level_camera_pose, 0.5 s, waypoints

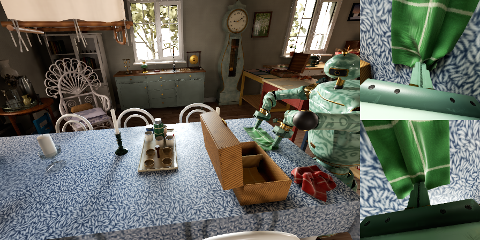R 579 654 1172, -31 95 -3, -95 -31 -10, 2. L 602 654 927, -31 95 -2, 94 31 10, 2. Base. Camera 683, -1 44 90, 100 3 0
R645664543469595497405469490002 L651664482469595498594531510002 B500500500

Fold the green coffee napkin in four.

R648665543469595497406469490003 L654665482468595498594532510000
